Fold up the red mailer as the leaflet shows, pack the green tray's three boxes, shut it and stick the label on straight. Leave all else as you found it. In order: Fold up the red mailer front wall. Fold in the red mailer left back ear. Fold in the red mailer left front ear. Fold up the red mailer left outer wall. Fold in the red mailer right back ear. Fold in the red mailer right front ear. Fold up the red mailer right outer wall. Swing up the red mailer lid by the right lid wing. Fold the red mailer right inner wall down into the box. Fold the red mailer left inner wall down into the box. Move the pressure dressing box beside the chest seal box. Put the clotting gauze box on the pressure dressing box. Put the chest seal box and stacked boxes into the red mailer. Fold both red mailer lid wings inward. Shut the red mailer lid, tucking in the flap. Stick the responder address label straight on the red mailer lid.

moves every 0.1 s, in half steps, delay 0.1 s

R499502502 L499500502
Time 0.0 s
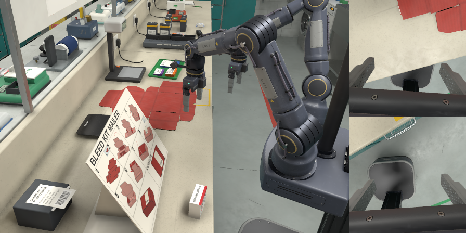C531 R575660588500600500547500588110e642562582 L524656535500600500547500588110e560567474

B501496502
B504486509
B508472517
B512458525
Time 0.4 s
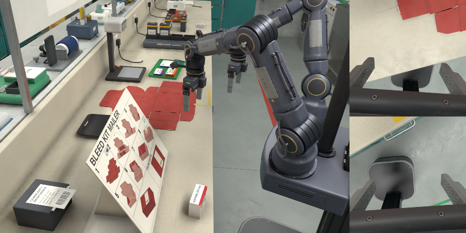C531 R574660590500600500546500589110e641562585 L524656536500600501546499589110e561567476

B515450530
B517444534
B517442534
B515445532
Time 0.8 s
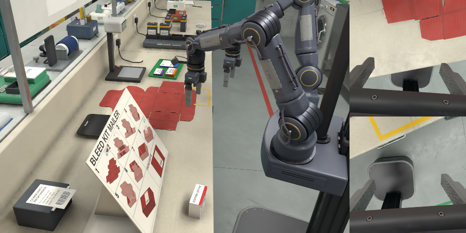C531 R570661607500600500538500593110e638562606 L525656549500600500538500593110e567567490

R501498498 L501500498 B514451529
B511462523
B507474516
B503488508
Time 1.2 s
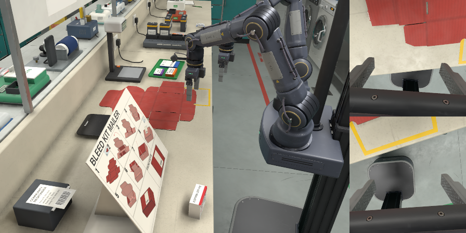C531 R565661622500600500530500595110e633562626 L525657560500600500530500595110e572567505

B501491506
B502482512
B503466521
B504453528
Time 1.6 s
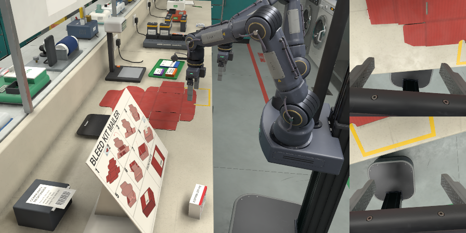C531 R564660624500600501527499596110e632562632 L526657561500600501527499596110e575567509

B505445533
B506441536
B506441537
B505446534
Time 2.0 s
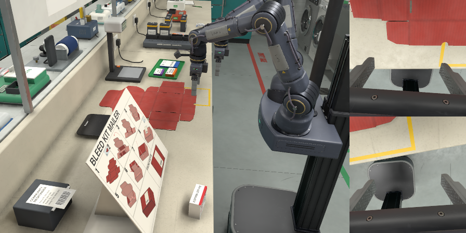C531 R561661640500600500517500598110e628562653 L529657574500600500517500598110e583567525

B504454529
B503467521
B502481512
hold
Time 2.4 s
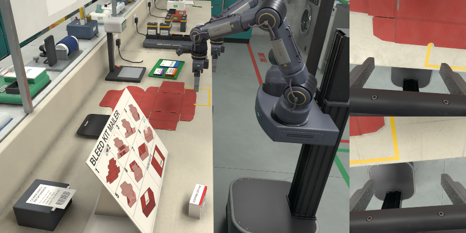C531 R558661651500600500510500600110e622562670 L531657583500600500510500600110e589567539

hold
hold
hold
hold
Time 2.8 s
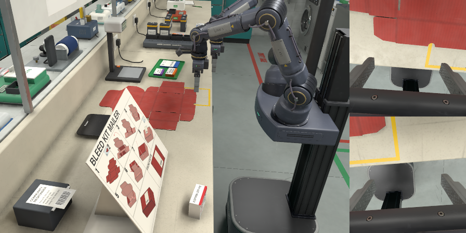C531 R557661651500600500509500600110e622562671 L531657582500600500509500600110e589567540

hold
hold
R457502503501500503460 L468504479501500503460
R413504509501500507460 L431510458501500507460
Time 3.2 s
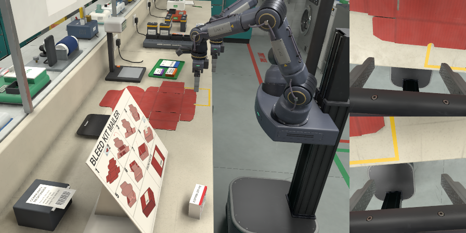C531 R557661651500600500509500600110e622562672 L530657582500600500510500600110e589567540

R392508511501500507460 L414516448501500507460
R394506511500502509500 L417512451500500509500
R395506510500502509460 L419510450500500509460
R395504510500500509460 L419510450500502509460
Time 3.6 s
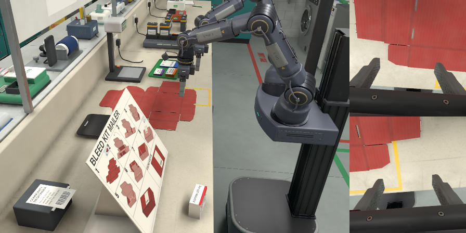C531 R534662654495600501510500599073e607567670 L512660572494600501510500600085e582571539

R393506509502500510460 L417514450500502509460
R397506510502500510460 L418512452500500509460
R397504510500500509463 L418512452500500509460
R394504511500500509500 L418512452500500509466
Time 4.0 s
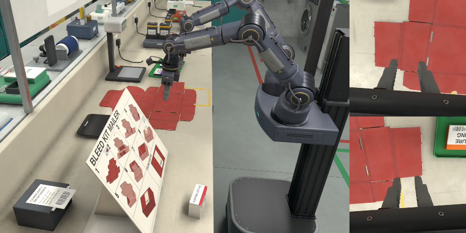C531 R510664656489599501510500599015e591576668 L494662561489599501510500599027e573579537

R395506510502500510500 L418512452500500509500
R401506510502500510500 L425510453500500509500
R442502507 L456506471
R481498503 L487500490501500503500
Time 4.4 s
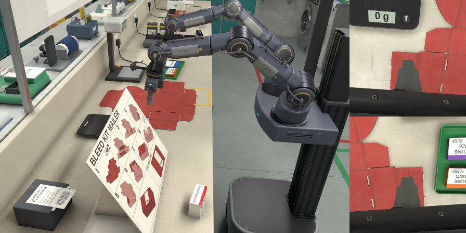C531 R489666658484599502510500599000e577589664 L477665551484599502511500599000e564590536

hold
R503496499499500502500
hold
hold
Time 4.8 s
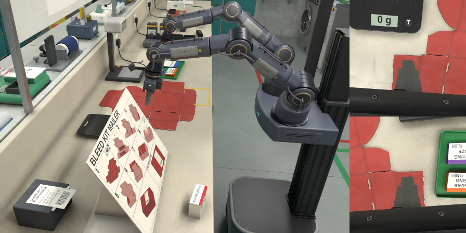C531 R488665658483599502510500599000e575591663 L477665551483599502511500599000e563592536

L502498501
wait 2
R497526501501500507500 L497524501501500507500
R490552502502500514500 L490550502501500513500
R488562501502500516500 L488562501502500516500
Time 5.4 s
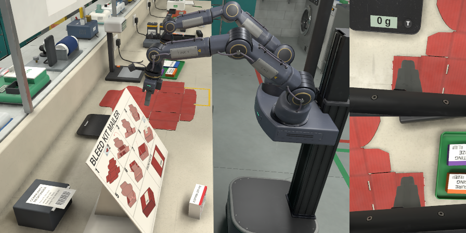C531 R487667658481598502510500599000e575591663 L476667551481598502511500599000e563592536

R488560501502500516500 L488562503502500516500
R489562504502500516500 L488560501502500516500
R490558502502502514500 L489556504502500514500
R495542502500502509500 L495544502502500510500
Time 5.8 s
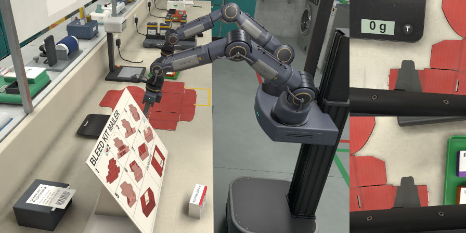C531 R484681658470595503510500599000e574593664 L473681552470595503511500599000e562594535

R500522500500500504500 L500524500
R502514501 L503514499
R503514499 L503512499
L503508499
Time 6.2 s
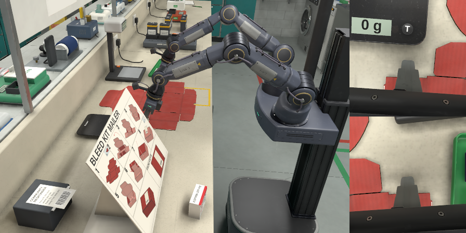C531 R484688659466594504511500599000e572595664 L472688552466594504511500599000e560596535

R503502499
hold
hold
R516500498 L513500499
R530500496 L529498498
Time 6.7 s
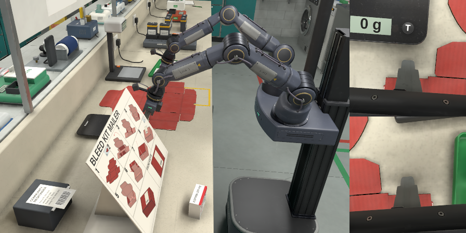C531 R483689659465594504511500599000e572596664 L472689552466594504511500599000e560596535

R548500495 L548498495
R558500493 L560498494
R560500494 L562498493
R558500493500498500500e526472510 L561498492
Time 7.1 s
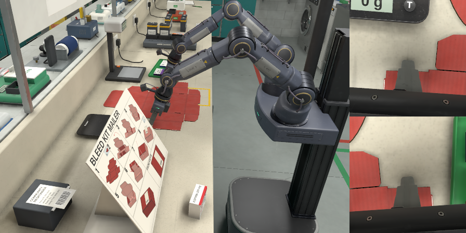C531 R493689658466594504511500599000e577589664 L482689551466594504511500599000e564590533

R558500493e526472510 L560498494
R557500495e526472501 L559498496
R560500494 L561498492500498500500
R560500494 L562498493
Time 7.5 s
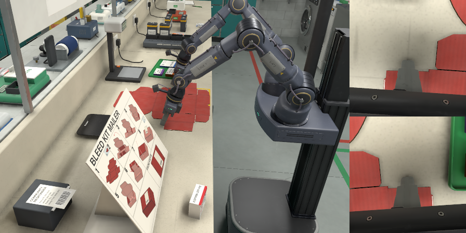C531 R505689656465594504510500599000e583582665 L494689549466594504511500599000e571582532

R561500492 L562498495
R555500494 L555498494
R535500496 L535498496
R514500498 L514500498
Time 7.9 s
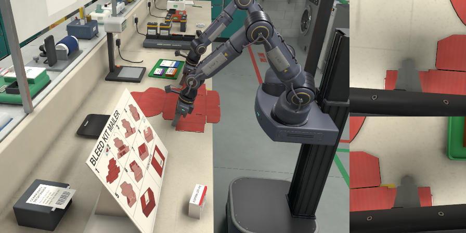C531 R517689655465594504510500599000e589576664 L506688548466594504510500600000e577576532

hold
L502500501
R500494500500498500500 L501492503
R502464496503494499500 L501460513499500497500
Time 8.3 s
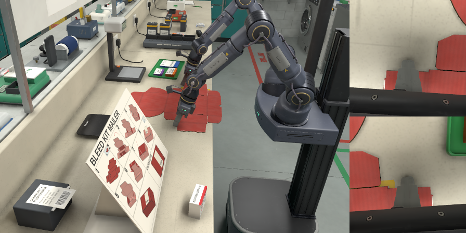C531 R517689655466594504510500599000e590576663 L507689548466594504510500600000e578576532

R507434490504486500540 L500430529500500491540
R536438474511470500540 L517432556497500481540
R566460462518452499540 L535452577496500474540
R580474453521444498540 L544464592496500470540
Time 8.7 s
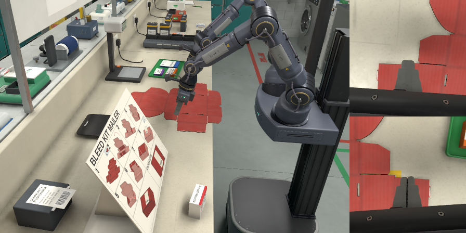C531 R522678651466594504493494600008e597571665 L509677557475597503510500600000e582572533

R581476451522444499540 L543466590496500470540
R584476450522444499531 L544466592496500470540
R583476452521444498500 L545464590498500471540
R585476453521444498500 L547464591499500469540
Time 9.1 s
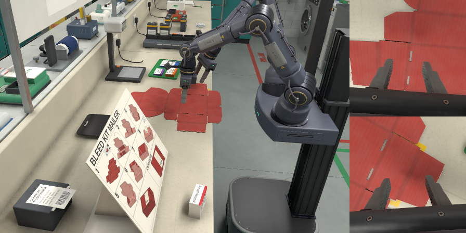C531 R540673641464593504454478586060e609564663 L518670576497600500509500600057e580572542

R583476452522444499500 L544466583498500471540
R583476452522444499500 L527480552497500481532
R583476452521446498500 L510492518
R584478450521446496500
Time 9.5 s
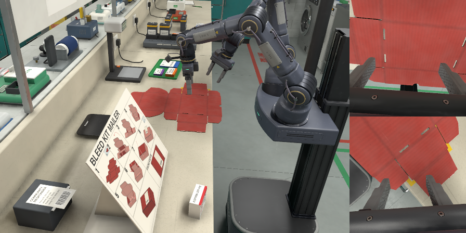C531 R557668631463593504423467555060e622560664 L524664591514599498510500600110e577576551

R578480454521448498500
R548488471512468499500
R518494489
hold
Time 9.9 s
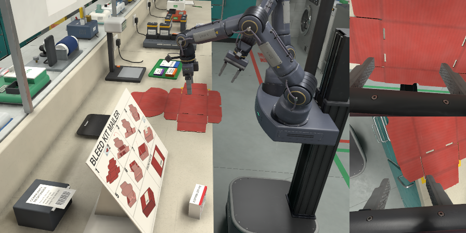C531 R570665624462593504411463526060e630558666 L524664590514599499510500600110e577576551

R500500500500500500500
hold
hold
hold
hold
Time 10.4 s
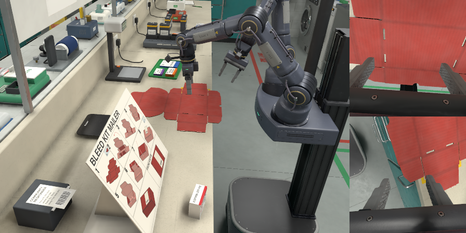C531 R570665624462593504411463526060e630558666 L524664590514599499510500600110e577576551

R503498499
R503496497
hold
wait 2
R492526483506494511500 L503528499500500489500
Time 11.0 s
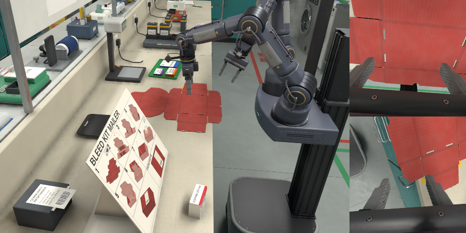C531 R570664624462593504411463526060e631558666 L524664590514599499510500600110e577576551

R483550466511488525500 L504556500498500479500
R479562455511486529500 L503570497496500474500
R482558457511486529500 L504566500498500475500
R481560460510486526500 L504568500499500482500
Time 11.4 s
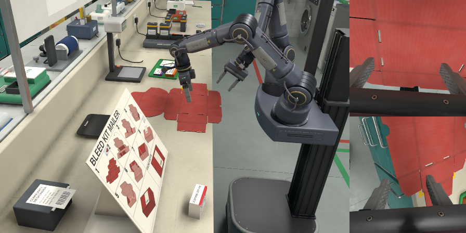C531 R566675617448585507417447516060e618559654 L525675590528596497510500600110e570583554

R473558468507488523500 L502566501e467546505
R464558482502494514500 L502554501
R459552494 L502538501500500500500
R473518501 L502518501
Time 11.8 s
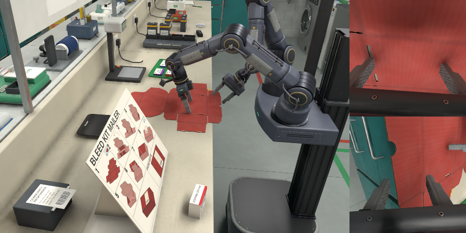C531 R560688611436577507424436508060e598567634 L525688591534594497510500600110e563593556

R492482503
R497462501
R495460502
R488462501
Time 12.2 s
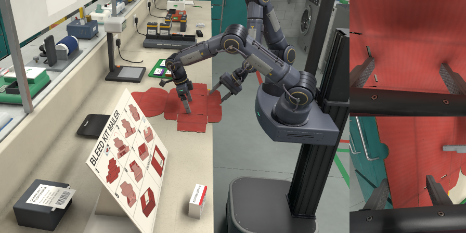C531 R557685612436577506424436508061e598567635 L525688591534594497510500600110e562594556

R484462502 L503514499
R480462500 L503514499
R475464502500500500495
R471468502501500494500
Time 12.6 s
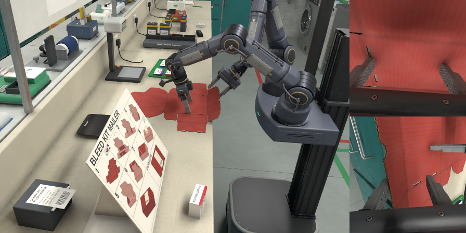C531 R554678612437577506423437508061e605563641 L525688591534594497509500600110e562594556

R466474502498500484489
R468484503497500477500
R472492503495500472494
R478498501496500470500
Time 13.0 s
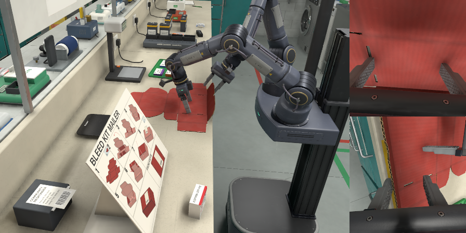C531 R548674613449586506415448508045e608562647 L525688591534594497509500600110e562594556

R482504501496500470495
R487506501497500468500
R489510500495500467490
R496526498496500470500
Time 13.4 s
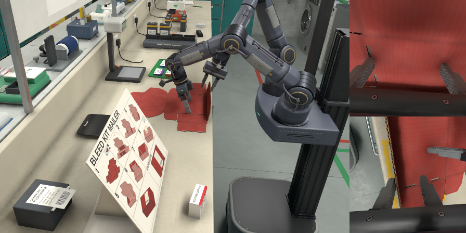C531 R545675613471596504405471509034e602565653 L525688591534594497508500600110e562594556

R505542498496500474493
R508546497497500472500
R509546500495500472497
R513544499496502479500
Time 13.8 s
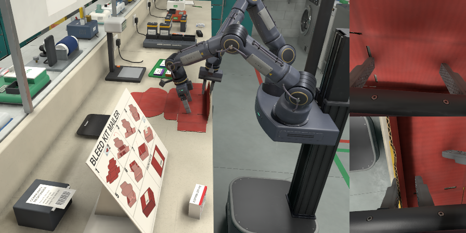C531 R546682613491600501401491509022e592572656 L525688591534594497508500600110e562594556

R520538500499502487478
R514524498
hold
hold
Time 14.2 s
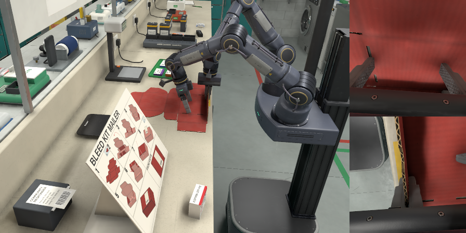C531 R548688613498600500400498510003e587576656 L525688591534594497509500600110e562594556

hold
R509508500500500496500
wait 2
L502476496502502516500
L498442490506502531460
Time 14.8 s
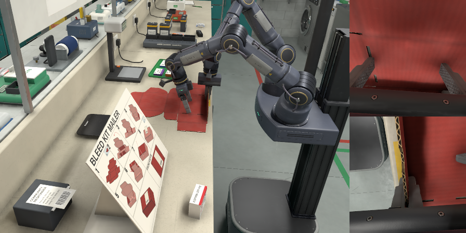C531 R548688613498600500400498509003e587576656 L525688591533594497509500600110e562594556

L483430475522500534460
L465444456535496529460
R507504499495500498500 L452462441543496522500
R506498501487500499500 L448472439546496519500
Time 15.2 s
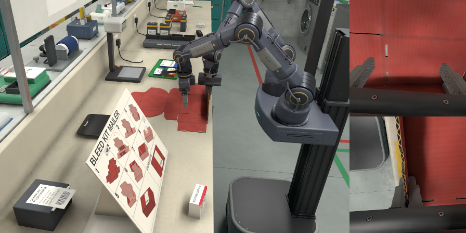C531 R548688613499600500400499509003e587576656 L519676584511598515509484598108e572580544

R506494501483502499500 L447476439546496519460
R506492501483502499500 L446474436546496519460
R504492500483502499500 L447476437546496519460
R504490502482502501500 L449484433546496519460
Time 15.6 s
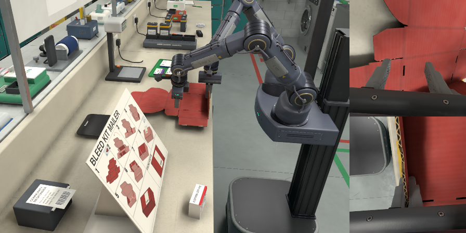C531 R549686613498600492400499509003e589576661 L508671570497588547511453588050e575581522

L464512433532498512460
L480540438513498506472
L492558464
L500558491500500500500
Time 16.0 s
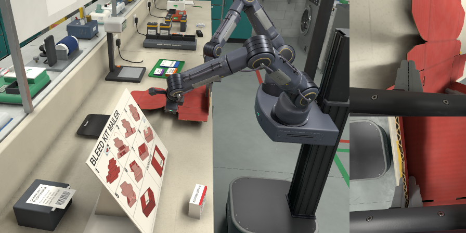C531 R549685613498599487400499510003e591575664 L500675557490577563513439578000e574590507

L505548518
L507530534
L508498545
L506472549
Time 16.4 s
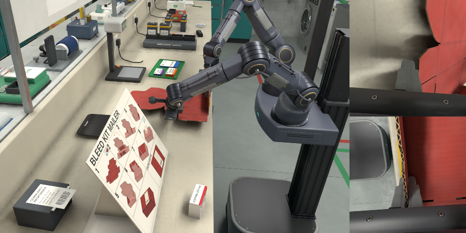C531 R549685613498599487400499510003e590575664 L501684561490577563513438578000e571595506

R503502497494500499500 L507450543
L509444539
L508448545
R503502497 L508462556
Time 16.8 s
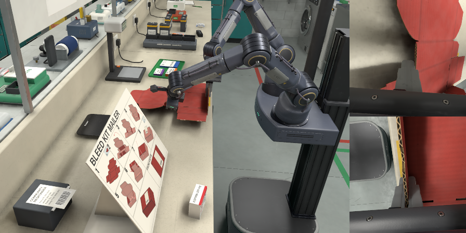C531 R549685613498599486401499511003e591575664 L502674569490577563513439578000e572590511

L508484565
L507504567
L508528561
L509536544
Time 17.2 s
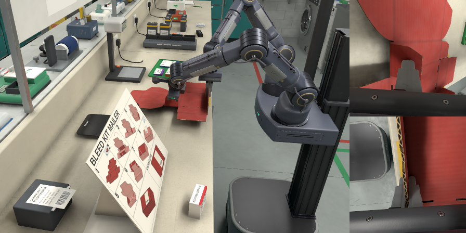C531 R549685613498599486401499511003e591575665 L503672583490577563513439578000e571587517

L518500508501500503500
R503502497495498502500 L532452473500498504500
R503502497497502516500 L553446451501496507500
R503502499499504530500 L572464447500498509500
